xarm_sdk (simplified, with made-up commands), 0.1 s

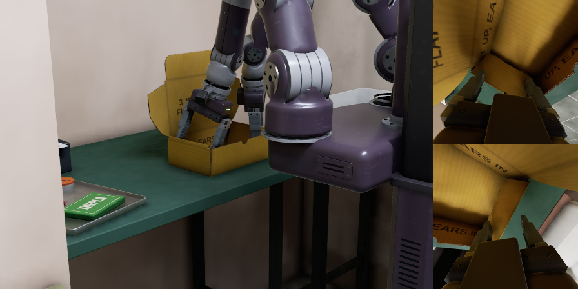R 427 -116 70, 14 -23 -96, 58 -77 27, 64. L 438 90 71, 28 18 -94, -92 -21 -32, 90. Base. Camera -617 1068 443, 69 -68 -26, -71 -71 -1
right.set_servo_cartesian([427.1, -115.5, 70.1, 164.6, 1.5, 36.7])
right.set_gripper_position(581)
left.set_servo_cartesian([437.8, 90.4, 71.3, -161.3, 6.4, -75.1])
left.set_gripper_position(811)
base.move(0.0, 0.0, 0.0)

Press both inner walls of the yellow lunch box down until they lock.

right.set_servo_cartesian([435.6, -111.8, 75.0, 159.7, 3.6, 55.5])
right.set_gripper_position(726)
left.set_servo_cartesian([436.3, 94.6, 64.5, -162.4, 6.7, -75.0])
base.move(-0.1, -0.1, 0.0)
